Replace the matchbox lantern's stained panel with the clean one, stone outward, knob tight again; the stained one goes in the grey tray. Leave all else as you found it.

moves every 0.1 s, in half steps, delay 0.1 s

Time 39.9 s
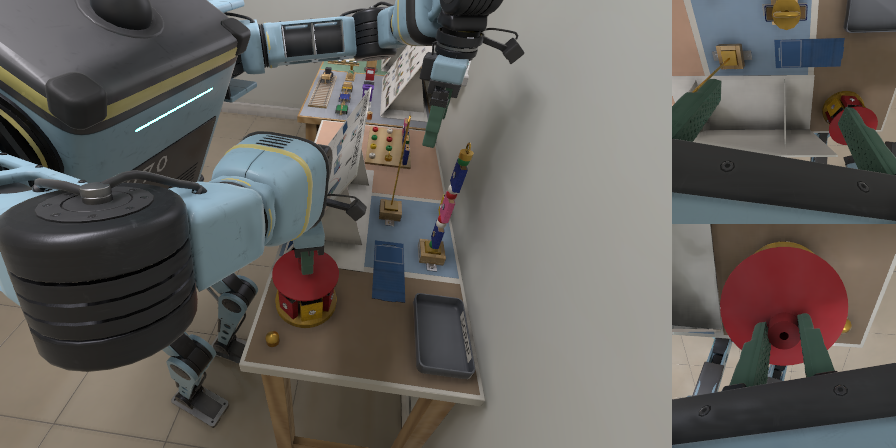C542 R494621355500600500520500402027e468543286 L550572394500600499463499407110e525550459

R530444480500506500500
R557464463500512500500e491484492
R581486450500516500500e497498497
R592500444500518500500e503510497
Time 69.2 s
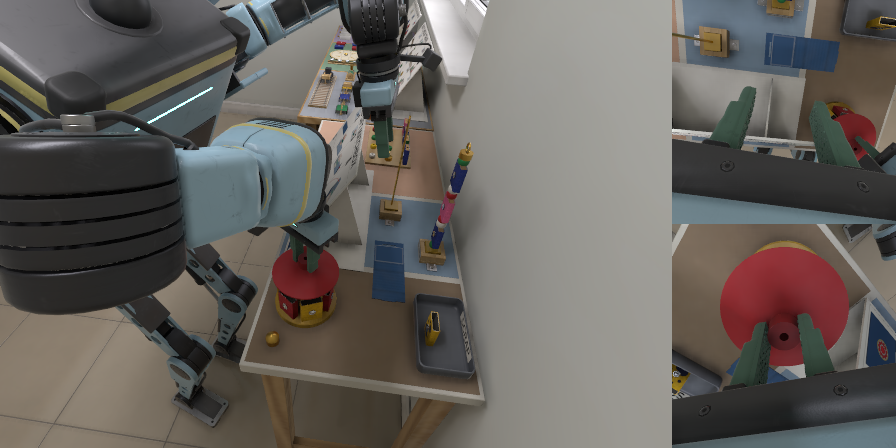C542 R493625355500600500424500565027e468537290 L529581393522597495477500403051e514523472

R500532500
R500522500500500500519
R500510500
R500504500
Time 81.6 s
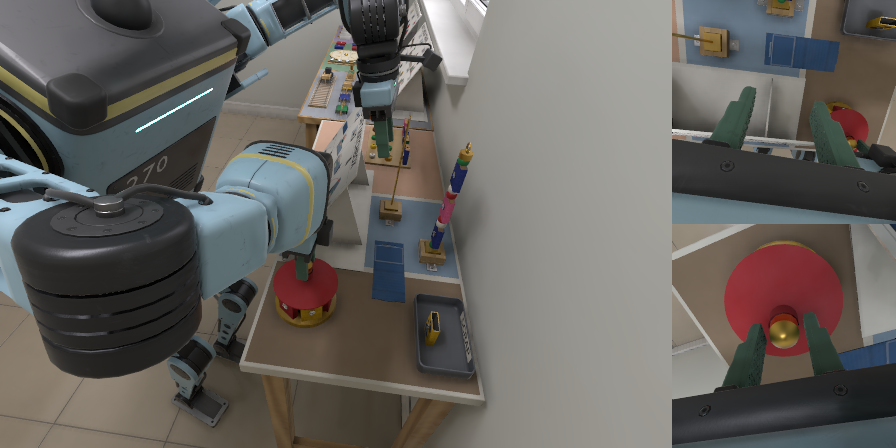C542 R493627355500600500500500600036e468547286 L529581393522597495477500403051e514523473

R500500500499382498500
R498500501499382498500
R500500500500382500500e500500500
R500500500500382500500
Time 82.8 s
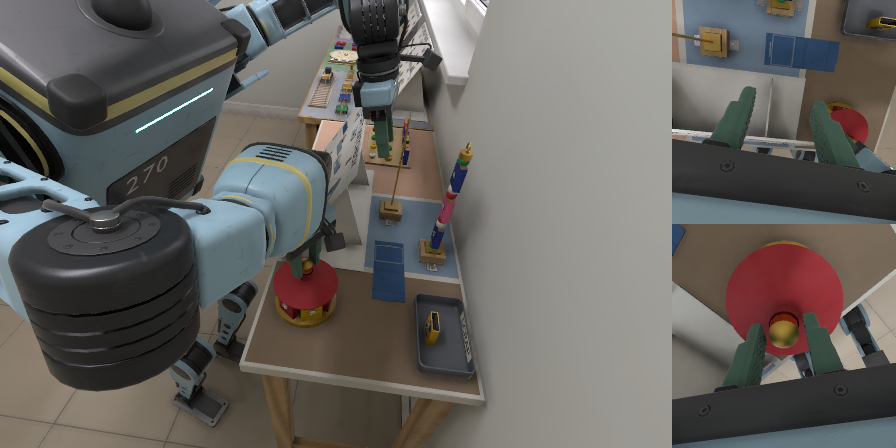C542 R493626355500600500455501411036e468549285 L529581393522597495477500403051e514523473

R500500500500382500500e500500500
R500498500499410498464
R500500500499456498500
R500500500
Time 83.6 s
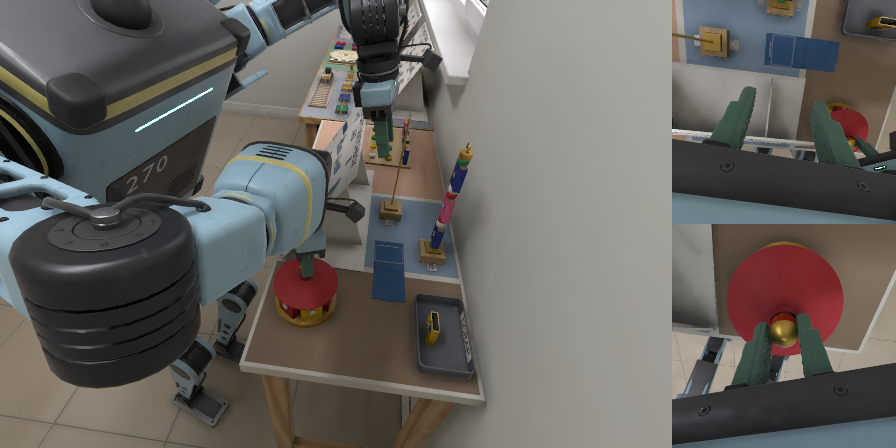C542 R493626355500600500513500401025e468549286 L529581393522597495477500403051e514523472

R500508500501614502500e501500502
R500510500501618502500e500496500
R500510500500618500500
R500510500500618500500
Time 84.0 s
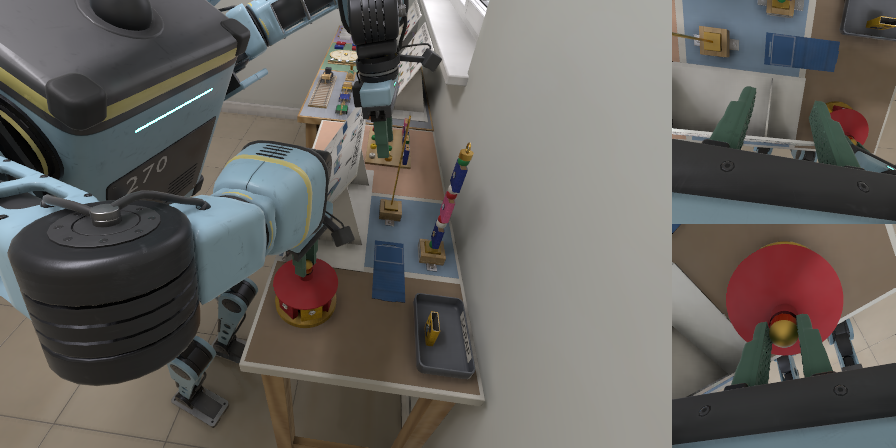C542 R493626355500600500434500425025e468548286 L529581393522597495477500403051e514523472

R500510500501620502500
R500510500503620500500e500502500
R500510500502618499500
R500510500500618500500
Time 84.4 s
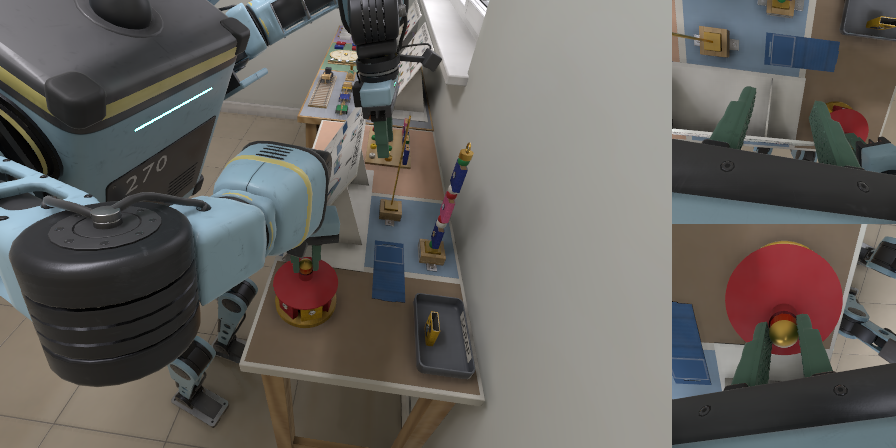C542 R493626355500600500400500504025e468548286 L529581393522597495477500403051e514523472

R502510499500620500500
R502510499501620502500e501500502
R502510499501618502500
R502508499500620500500
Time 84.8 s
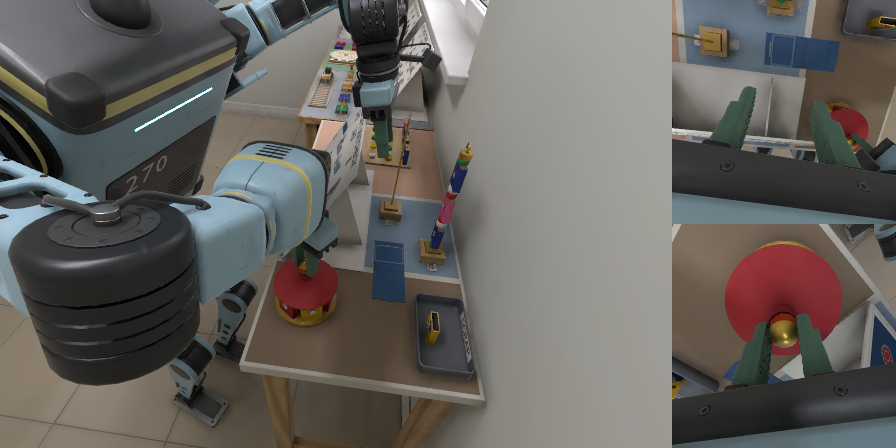C542 R493626355500600500440500580025e468548286 L529581393522597495477500403051e514523472

R502508499500620500500
R502508499500620500500e501502502
R502508499501620502500e502498506
R502508499501620502500
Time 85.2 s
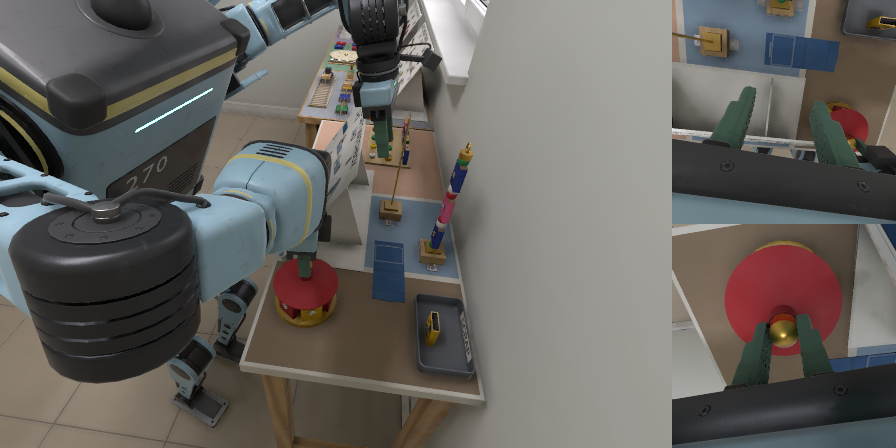C542 R493626355500600500524500597025e468547286 L529581393522597495477500403051e514523472

R502508499500620500500
R502508499500618500500
R502508499501618502500e500500500
R502508499501598502500
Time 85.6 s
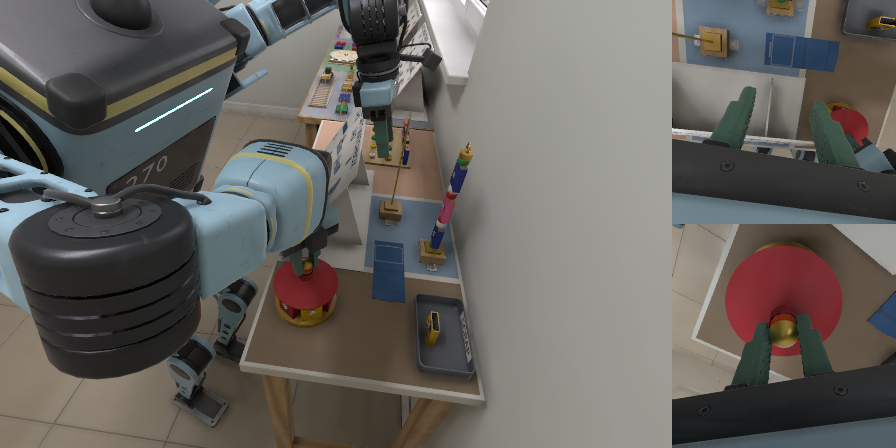C542 R493626355500600500591500542025e468547286 L529581393522597495477500403051e514523472

R502508499500550500500
hold
R502508499500502500500
hold
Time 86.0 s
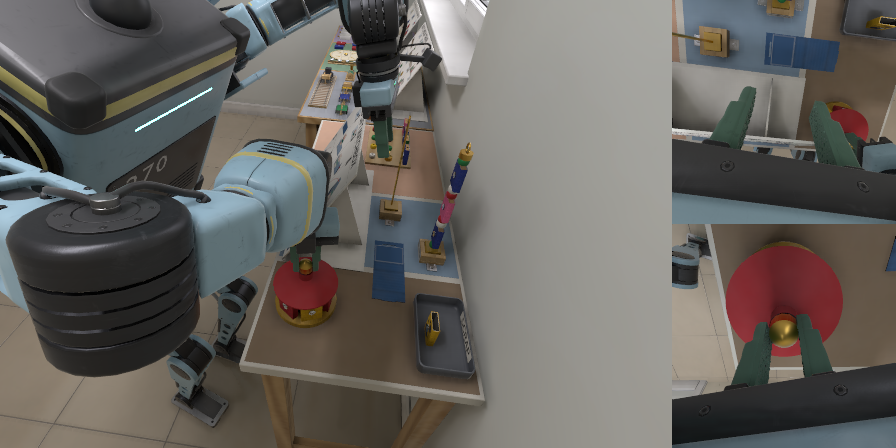C542 R493627355500600500599500511025e468547286 L529581393522597495477500403051e514523472

R502508499500502500511
hold
hold
hold
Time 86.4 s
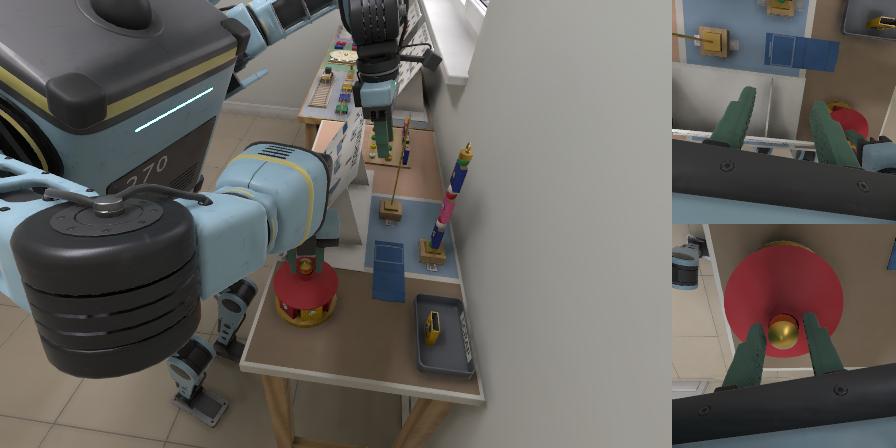C542 R494628355500600500600500510036e468547286 L529582393522597495477500403051e514523472

R498500501500478500500
R498500501500430500500
R500500500500396500500
R500500500500384500500e500498500
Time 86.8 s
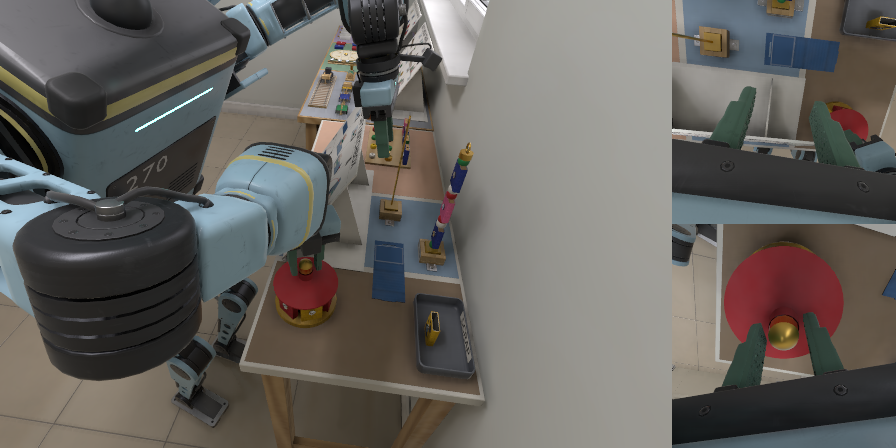C542 R493627355500600500585500552036e468548286 L529581393522597495477500403051e514523472

R499500498499382498500
R500498500499382498500
R500498500500382500500
R500500500500382500500e500500500
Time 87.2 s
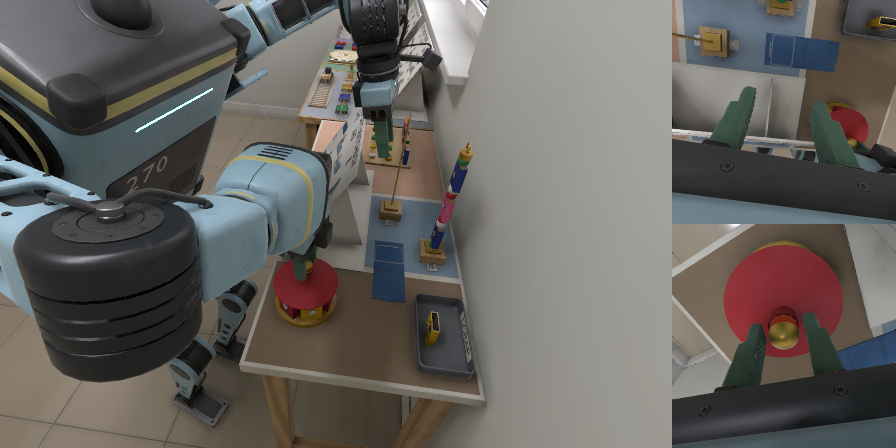C542 R493627355500600500513500599036e468549286 L529581393522597495477500403051e514523472

R500500500500382500500
R500498500499382498500
R500500500499384498500e499496498
R500500500500382500500
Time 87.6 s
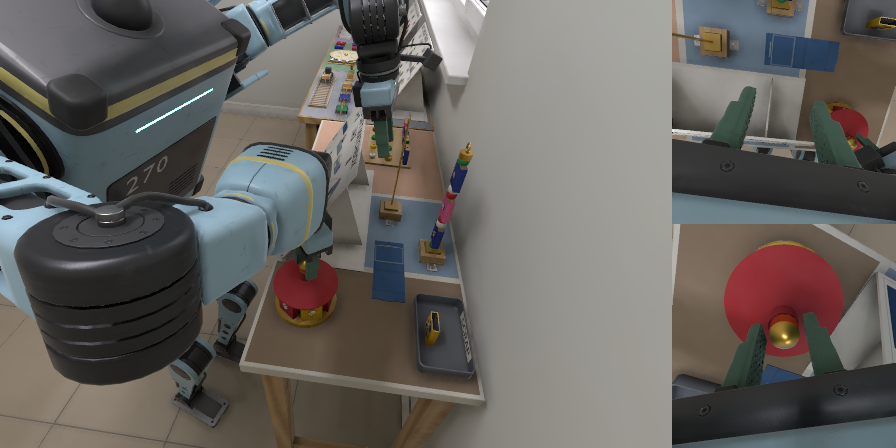C542 R493627355500600500431501573036e468548286 L529581393522597495477500403051e514523473

R502498499500382500500
R500500500500382500500
R500498500500382500500e500498500
R500500500500384500500
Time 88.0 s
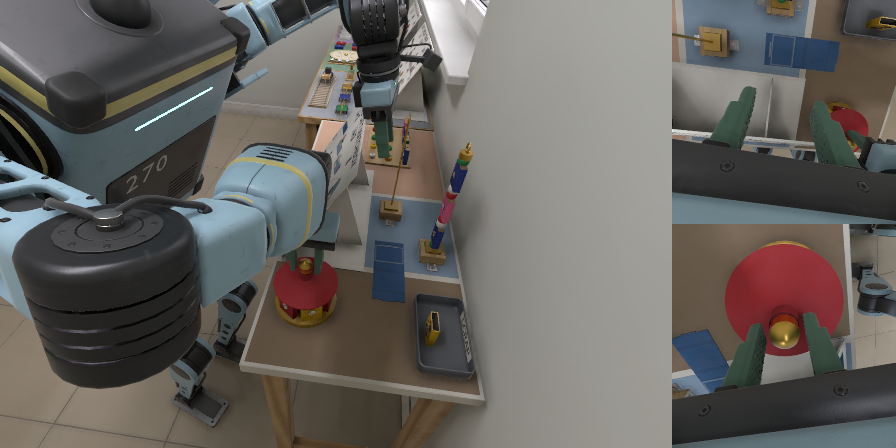C542 R493627355500600500400500492036e468549286 L529582393522597495477500403051e514523472

R500498500500384500500
R500498500500382500500e500502500
R500500500500382500500
R500500500500382500500e500500500
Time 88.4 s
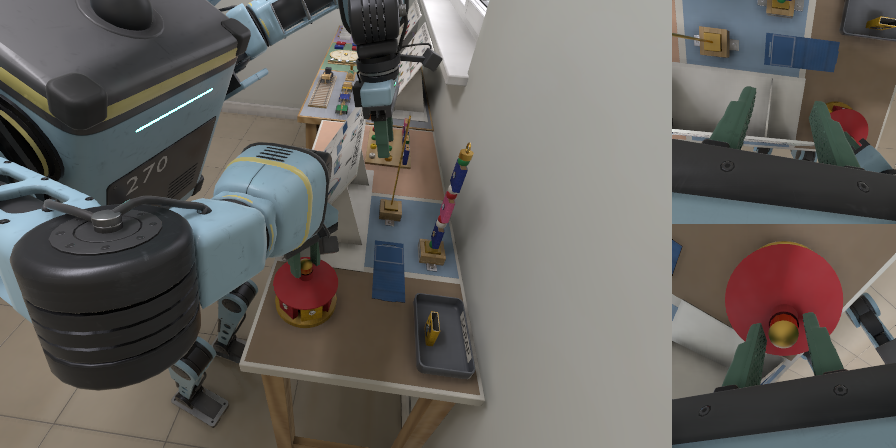C542 R493627355500600500443500418036e468549285 L529581393522597495477500403051e514523472

R500500500500382500500
R500498500499382498500
R500500500499406498464e500498500
R500500500500452500500
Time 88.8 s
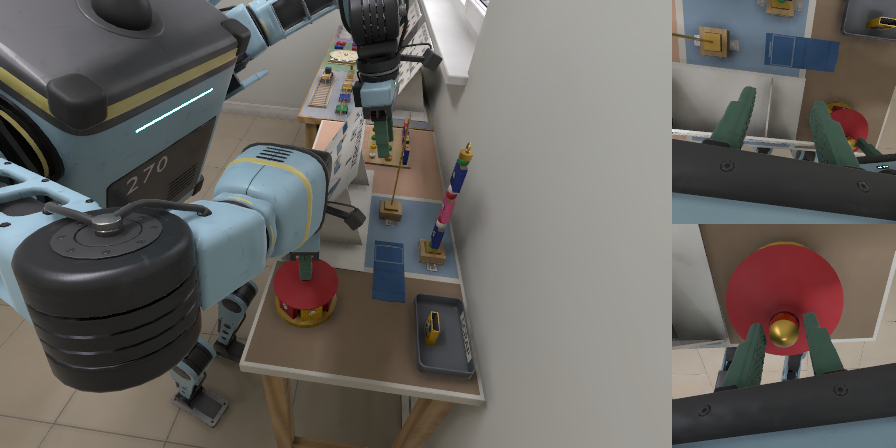C542 R493626355500600500521500402035e468549285 L529581393522597495477500403051e514523473

R500500500500486500500
hold
R500502500500522500500
R502504499501566502500
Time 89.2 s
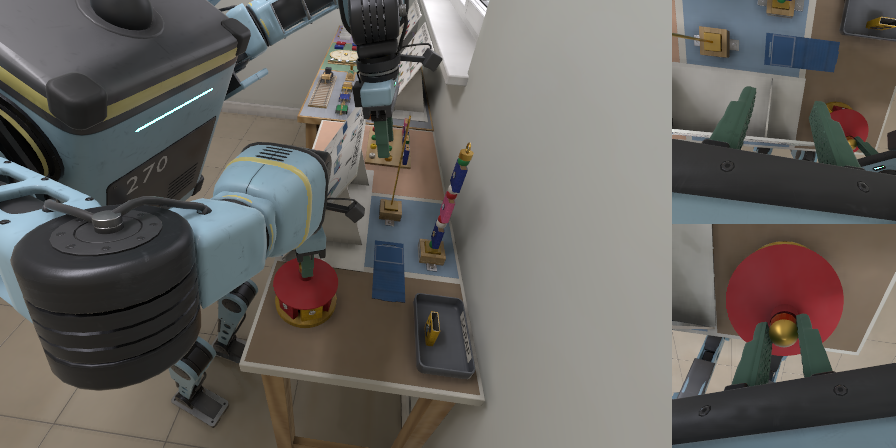C542 R493627355500600500521500402025e468549285 L529581393522597495477500403051e514523473

R500506500501600502500e500500500
R500508500500614500500
R502508499500618500500
R502508499500618500500
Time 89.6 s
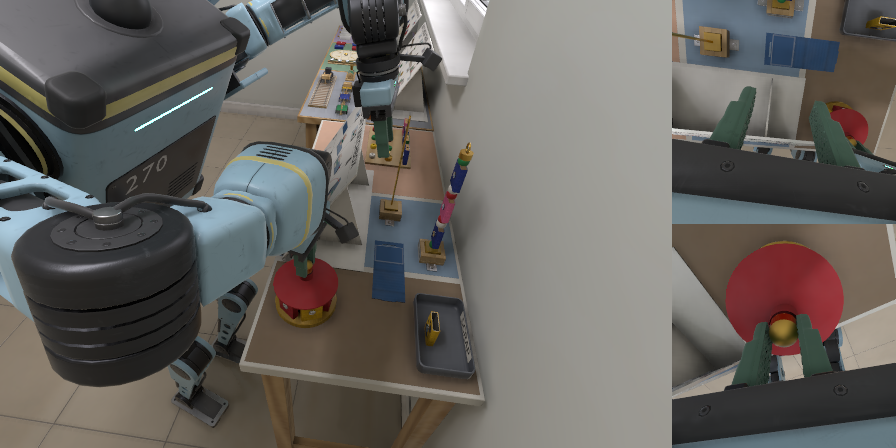C542 R493627355500600500445500417025e468549286 L529581393522597495477500403051e514523472

R502508499500620500500e501500502
R502508499502620499500e500498500
R502508499502620499500e500502500
R502508499503620500500e500504500
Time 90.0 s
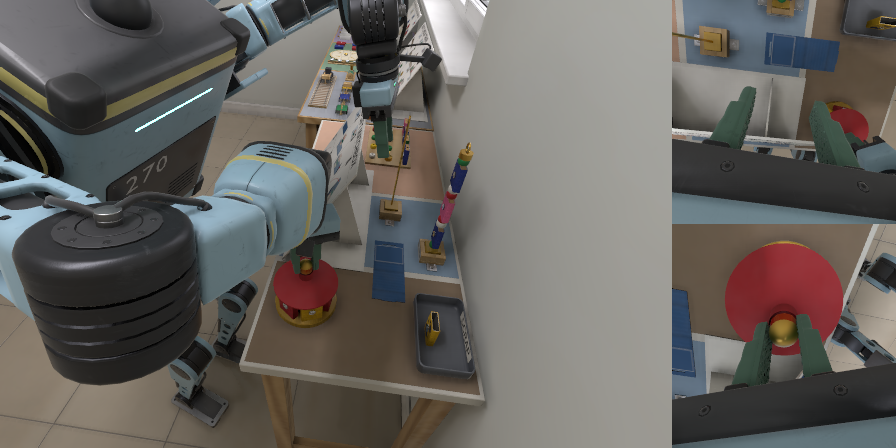C542 R493627355500600500400500491025e468549286 L529581393522597495477500403051e514523472

R502508499501618502500e500500500
R502508499500618500500
R499508498500620500500
R499508498500620500500
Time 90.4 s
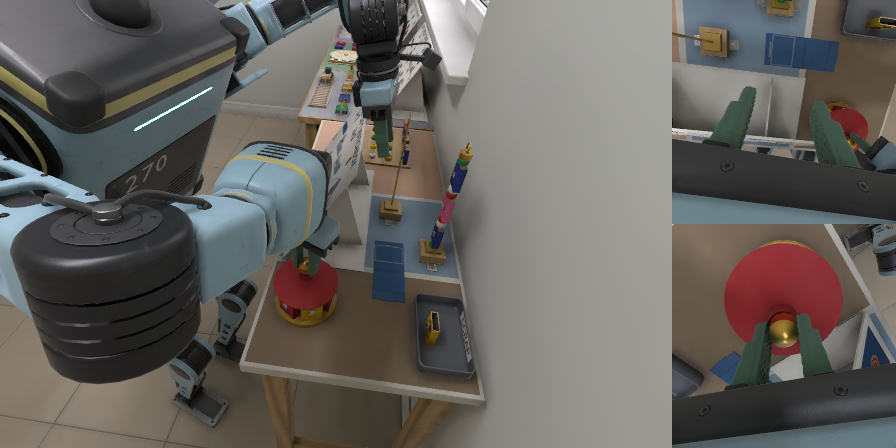C542 R493627355500600500430500571025e468549286 L529581393522597495477500403051e514523472

R499508498500620500500e501500502
R500508500501618502500e501500502
R500508500501618502500e501502502
R500508500501620502500e501504502
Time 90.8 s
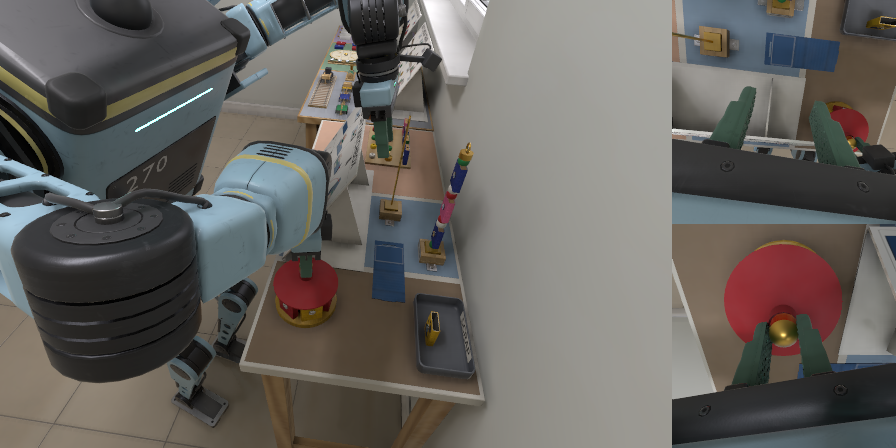C542 R493627355500600500511500599025e468548286 L529581393522597495477500403051e514523472

R500508500501620502500e501504502
R500508500501618502500e501506502
R500508500501618502500e501506502
R500508500501620502500e500500500
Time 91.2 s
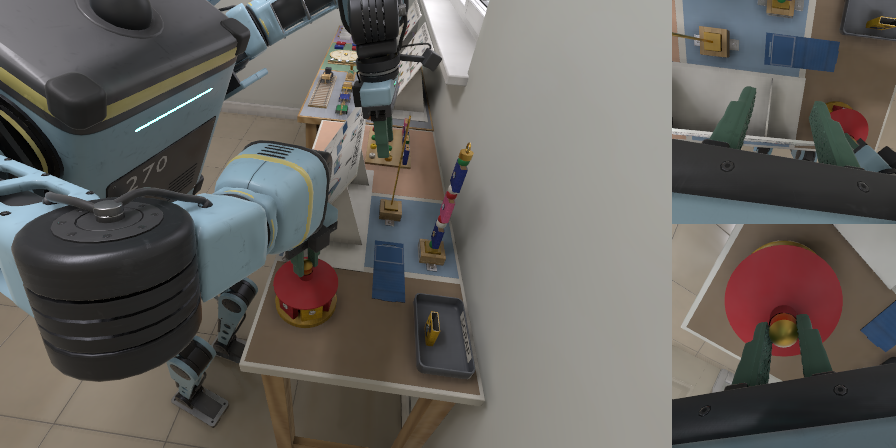C542 R493627355500600500584500554025e468548286 L529581393522597495477500403051e514523472

R500508500500602500500e501504502
R500508500500554500500e501504502
hold
hold
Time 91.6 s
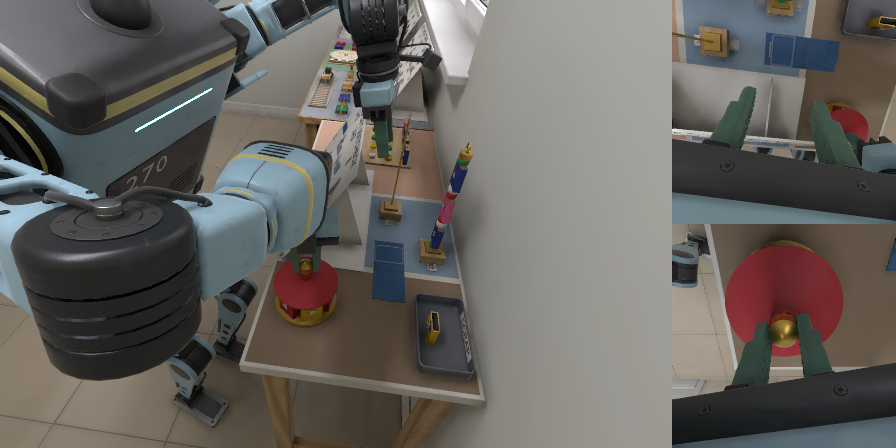C542 R493627355500600500599500511025e468548286 L529581393522597495477500403051e514523472

R500508500500502500511
hold
hold
hold
